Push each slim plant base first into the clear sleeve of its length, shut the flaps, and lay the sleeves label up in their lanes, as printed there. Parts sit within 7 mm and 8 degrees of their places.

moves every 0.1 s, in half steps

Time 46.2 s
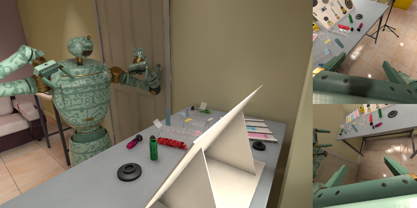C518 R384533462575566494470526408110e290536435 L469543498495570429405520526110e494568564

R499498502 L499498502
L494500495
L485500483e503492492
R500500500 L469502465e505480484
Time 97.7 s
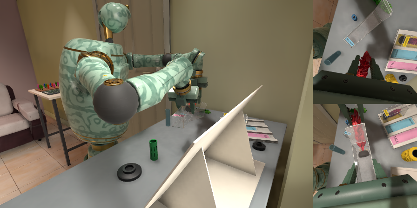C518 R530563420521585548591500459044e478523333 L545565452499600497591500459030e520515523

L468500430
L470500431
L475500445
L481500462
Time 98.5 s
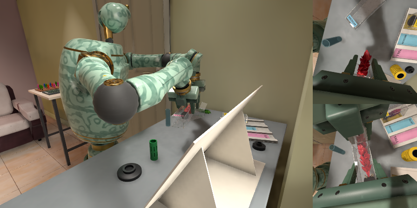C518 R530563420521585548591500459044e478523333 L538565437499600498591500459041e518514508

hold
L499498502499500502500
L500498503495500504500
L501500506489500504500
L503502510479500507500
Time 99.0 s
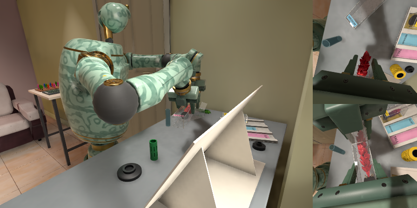C518 R530563420521585548591500459044e478523333 L538565437497600494591500459041e519515511

L506502515474500510500
L506500518469500514500e500550556
L505500516466500514500
L506502518465500516500
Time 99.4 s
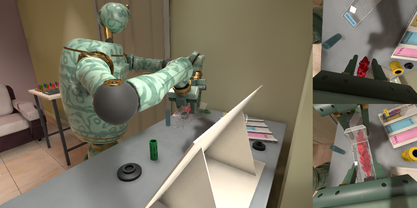C518 R530563420521585548591500459044e478524333 L540565441488595471591500459041e519525523

L506500518466500514500
L506500518466500514500
L506498518466500514500
L506498518468500515500
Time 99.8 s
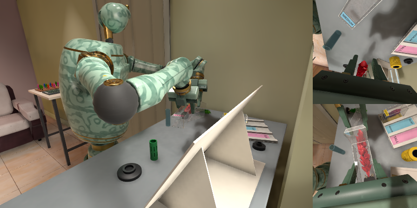C518 R530563420521585548591500459044e478523333 L541565444477583448591500459041e515535533

L505498516469500514500
L504498511478500508500
L502498507488500506500
L500498503495500504500
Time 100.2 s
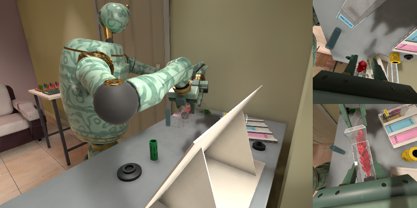C518 R530563420521585548591500459044e478524333 L543565447471570435591500459041e512542537

L499500502497500500500
hold
L500500500500500500460
L500498500
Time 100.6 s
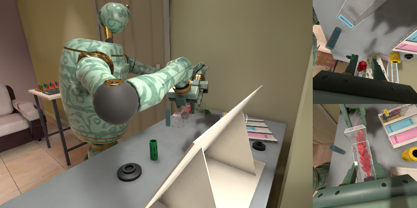C518 R530563420521585548591500459044e478524333 L543565447471569434591500459024e512542537

hold
hold
L497500498
L493500487
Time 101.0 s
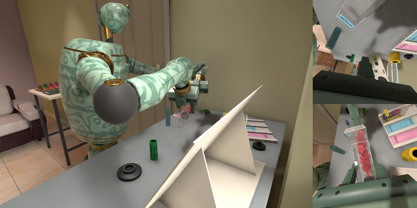C518 R530563420521585548591500459044e478524333 L543565447471570434591500459000e512542537

L487498475
L482496461
L478496450
L476498446
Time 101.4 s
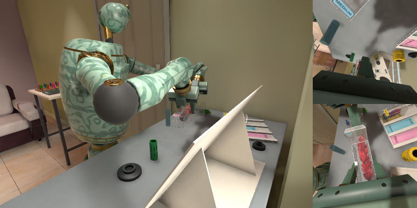C518 R530563420521585548591500459044e478524333 L539565439471570434591500459000e513542532

L476498449
L481496460
L485496471
L489498479
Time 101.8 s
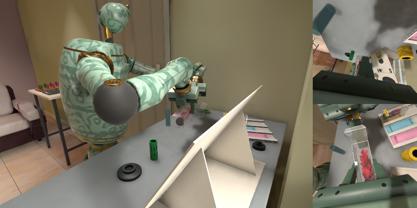C518 R530563420521585548591500459044e478524333 L535564430471570434591500459000e513543526

L492498484
L496498492
hold
hold
L501498508
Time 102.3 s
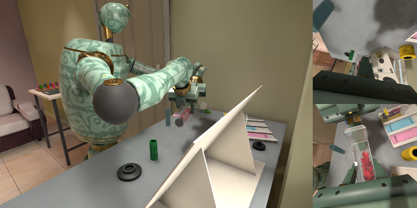C518 R530563419521586547591500459044e478523333 L534564428471570435591500460000e513542525

L509494525500500500500
L522486553507500498500
L529472571515500494500
L522446553523500490500
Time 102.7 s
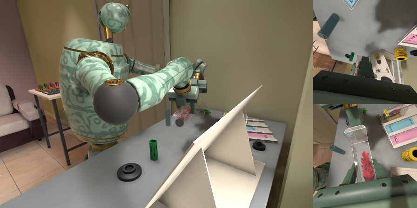C518 R530563420521585548591500459044e478524333 L539561438473574438591500460000e515538531

L509424525527500488500
L496418495530502488500
L488426476530502488500
L478458453523500490500
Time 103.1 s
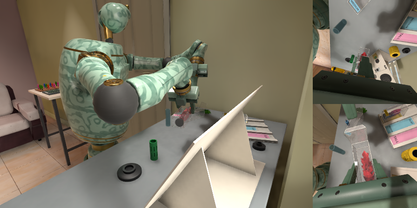C518 R530563420521585548591500459044e478524333 L539545439480587456591500459000e519518526

L471490437517500491500
L476524449512500494500
L488544476
L506548515
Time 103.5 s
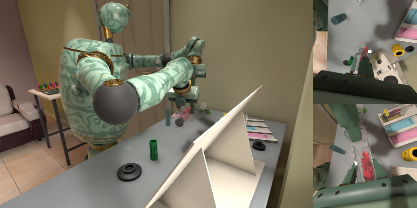C518 R530563420521585548591500459044e478524333 L534549429484592465591500459000e519516515

L516546541500500500500
L515550539
L509558525
L503558510
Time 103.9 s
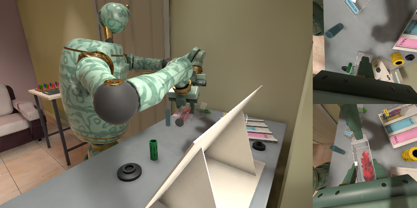C518 R530563420521585548591500459044e478524333 L537560436484592464591500459000e519524521

L497552498
L493538487
L492524481
L492510484
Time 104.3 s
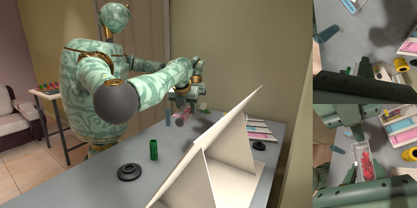C518 R530563420521585548591500459044e478523333 L537569433484592464591500459000e518529520

L493498487
R500498503 L493494487
L491492488
hold
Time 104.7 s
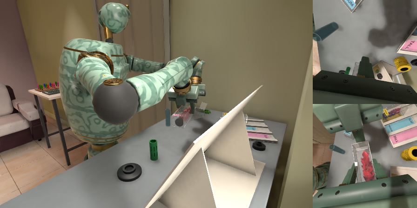C518 R530563419521586547591500459044e478523333 L536569432484592465591500459000e518529518

L493492492
hold
hold
L497496500
L503496512
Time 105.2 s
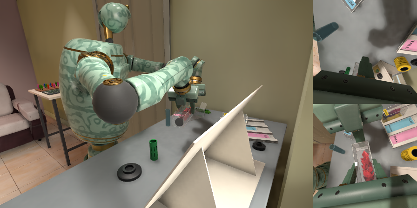C518 R530562419521585548591500459044e478523333 L536569432484592465591500459000e518529518

L511486529
L517474543
R503488500500504500500 L518460545
R507474498502512501500 L513452535
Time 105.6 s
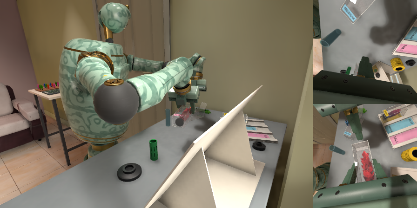C518 R531562420522585548591500458044e479523333 L539564440484592464591500459000e518526525

R515454497506520502500 L509460525
R526440495509528502500 L506476515
R541438496509532502500 L502488507
R551440499509536502500
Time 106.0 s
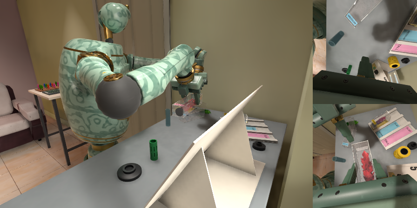C518 R537551419530583547581505441044e481521334 L541558443484592464591500459000e519523527

R561450499507536501500e532482517
R568456497506536499500
R572466495503538500500
R579474496501538498500
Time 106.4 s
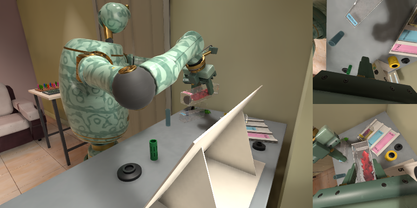C518 R551541418541581541561508421044e489517339 L541558443484592464591500459000e519522527

R582486495498538499500
R583494494497538500500
R583504494497538500500
R583514494497538500500
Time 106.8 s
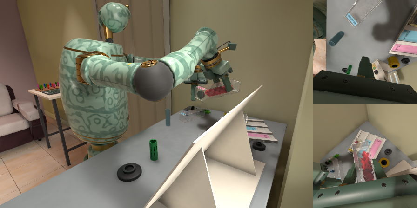C518 R570540417550582527537508407044e499516348 L541558443484592465591500459000e519522527

R581526494494538501500
R579536493493536502500
R573546494493536502500
R566554493495536504500
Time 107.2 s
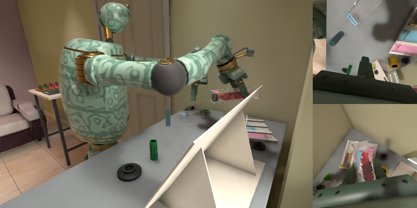C518 R587547416553584509509505401044e509516360 L541558443484592465591500459000e519522527

R559568493495536504500e533512559
R553580493495536504500e530504559
R542586495494536501500e524506557
R529582495496532499500e518510549
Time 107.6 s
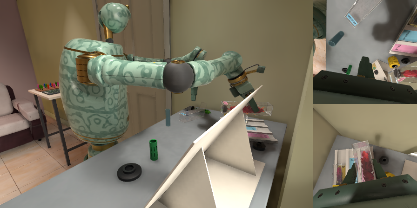C518 R599564415551586492482501402044e515518373 L541558443484592464591500459000e519522527

R518566496497524500500e512514540
R510544497499514502500e508510526
R502522497498506499500e503504510
R498506499
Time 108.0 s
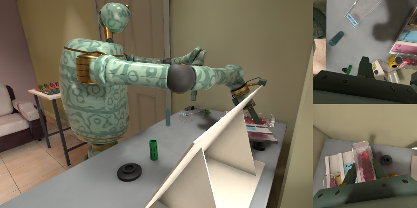C518 R603574414550585484469500405044e517520379 L541558443484592464591500459000e519522527

R497500500500500500500
hold
hold
hold
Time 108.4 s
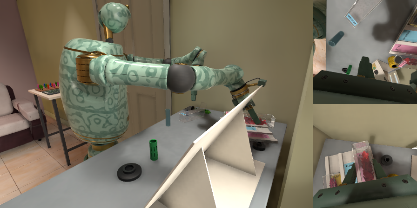C518 R602574414550585484469500405044e517520379 L541558443484592464591500459000e519523527

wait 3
R497498500
hold
hold
R502510504
R507524508500498500500
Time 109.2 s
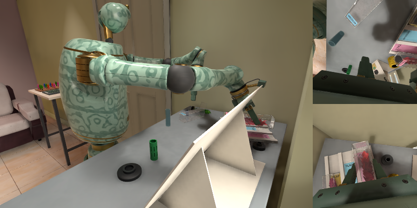C518 R603576415550585484470500405044e517520379 L541558443484592464591500459000e519522527

R508536509
R507542511500498500500
R502542507
R500536503
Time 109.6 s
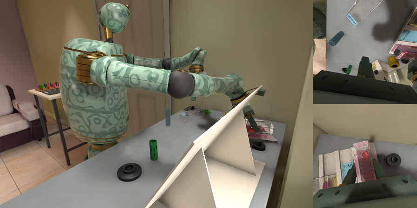C518 R604585416550585485471500404044e518526383 L541558443484592464591500459000e519522527

R500526500
R500516500
R497510500e502496501
R497502500500500500510e503488500
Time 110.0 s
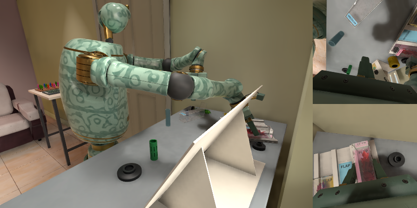C518 R604589416550585485471500404046e518527384 L541558443484592464591500459000e519523527

R498500499502500501507
hold
R498498499500500500500
hold
hold
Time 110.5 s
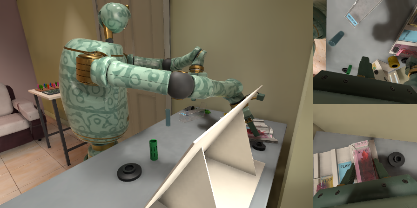C518 R604589416550585485471500404051e518526384 L541558443484592464591500459000e519523527

hold
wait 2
R499490502 L498498506501504498540
R499480502 L498500516504508495540
R497464500 L499502530508516493540
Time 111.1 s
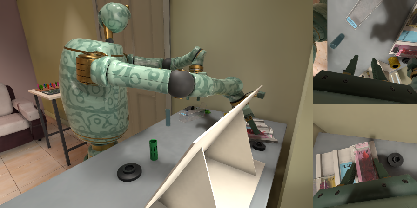C518 R604586416550585485471500404051e518525384 L541558446484593467589499455049e519522528

R497452500 L498502542513522490526
R499442502502500501500 L500504548517526488500
R495442506503502502500 L504506554521524486500
R488460519509508507500 L506510551522522484500
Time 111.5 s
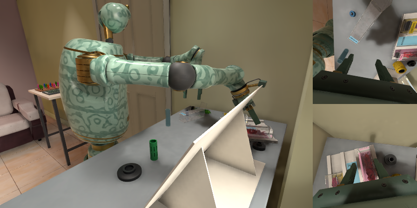C518 R603574417549586486469502405051e518519382 L542560457489598482580498439065e519519532

R479484530516512512500 L507512546522522482500
R472498542517514514500 L510514543523520480500
R468500548520514513500 L511514539524516478500
R465500554520514513500 L511516534523516477500
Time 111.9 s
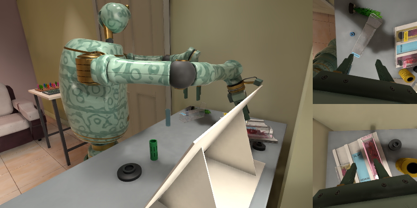C518 R597574426538592494459511410051e519518385 L544563466504600500570497428065e519517534

R463500557519514515500 L511518531523514477500
R461502563519514515500 L511520529524514476500
R462502562519514515500 L512520524522514474500
R462504559519514515500 L511522521521514476500
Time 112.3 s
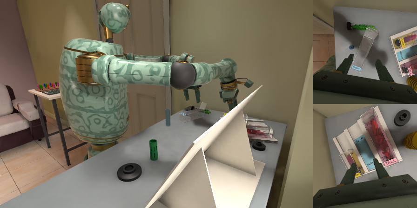C518 R589574440528596504448519417051e520519388 L547568471523596515561498421065e519517534

R463504560519514512500 L511522519521512476500
R466504557519514512500 L512524517521512473500
R469504549520512513500 L510526513519512472500
R475504539519510512500 L510526510518512474500
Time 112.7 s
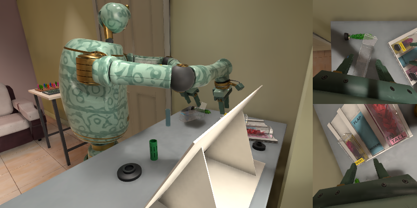C518 R582575452520597516437525426051e520522391 L550574475543586526553499415065e519519533

R484506528514510511500 L511524506516510477500e499524489
R489504517509508507500 L508518503511506483500
R493502509505504504500 L503512502509504489500
R496500505
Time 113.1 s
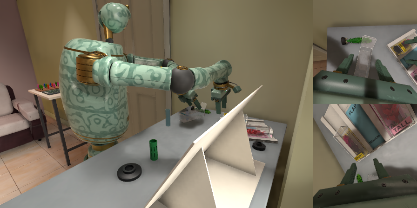C518 R580576455516597521433526431051e520524392 L551577476554578530549500413065e518523531

R499500502502500501500
hold
hold
hold
L502512501500502500486
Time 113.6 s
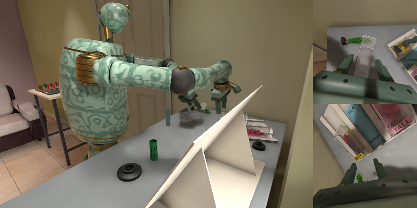C518 R580577455515597521433526431051e520524393 L551577476554578530549500413065e518523531

L505526504
L505538504
L503542502
L500540500
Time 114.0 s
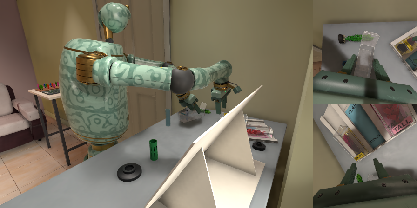C518 R580577455515597521433526431051e520524393 L553585476554579530548500412051e517529531

L498532499
L498516499
L497504500
hold
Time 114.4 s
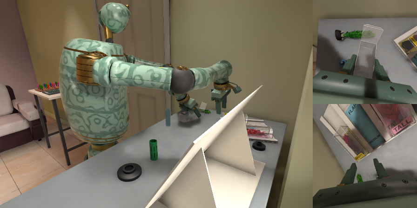C518 R580577455515597521433526431051e520524393 L553589476554579530548500412051e517532531

L500498500500500500491
L500498500
hold
hold
hold
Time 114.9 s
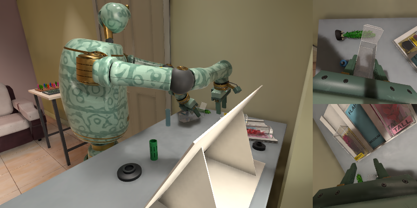C518 R580577455515597521433526431051e520524393 L553589476554579530548500412044e517532531

hold
L498486499
L498470499
L494450501
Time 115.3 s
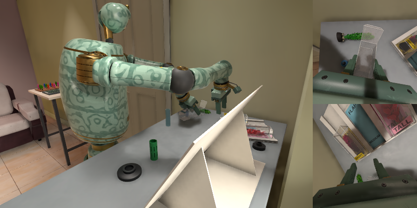C518 R580577455515597521433526431051e520524393 L552585476554579530548500412044e517530531

L485438506
L458452518
L434476530
L423490534500500500500
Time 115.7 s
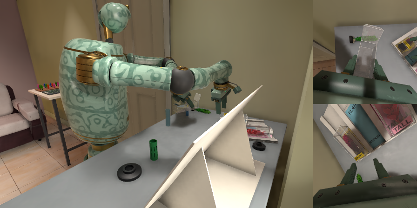C518 R580577455515597521433526431051e520524393 L542576481555578529548500412044e518521535

L424496532
L443498524
L465500516e499492504
L484500508
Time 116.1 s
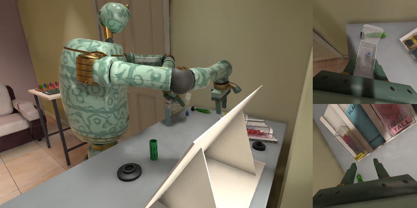C518 R580577455515597521433526431051e520524393 L532576485555578529548500412044e518516538

L493500502
hold
hold
R497498510
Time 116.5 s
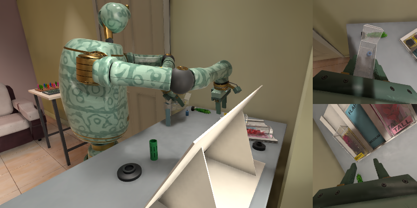C518 R580577455515597521433526431051e519524393 L532576485554578530548500412044e518516538

R494498524
R487498546
R482498565
R479500580
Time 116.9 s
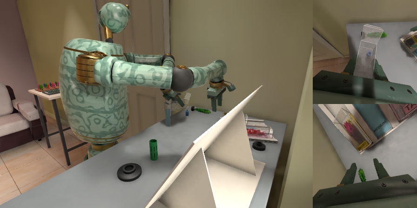C518 R577577467515597521433526431051e520524399 L532576485554578530548500412044e518516538

R477504586
R477506581
R480510571
R485512549
